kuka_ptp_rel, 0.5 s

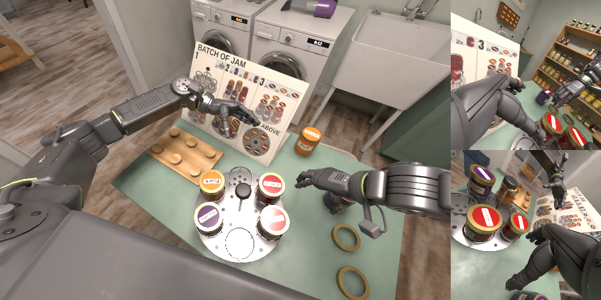R joints 122 56 -146 139 56 -26 35, 359 -138 140, -2 -3 -100, 50 87 -4, 81, tips 13 -10 103, 18 88 105, 4 89 105, -11 90 103, -23 88 86. L joints 49 45 -57 85 135 -61 -5, 480 86 192, -62 -70 -35, -75 66 -1, 81, tips 12 10 103, 18 -89 104, 3 -89 105, -11 -90 102, -23 -85 87. Torso joints 792. Base. Camera 122 22 601, 54 17 -82, 30 -95 0

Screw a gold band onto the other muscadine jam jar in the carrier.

R: PTP_REL {A1 -10.91, A2 23.65, A3 9.19, A4 -14.15, A5 55.14, A6 -17.59, A7 -96.70}
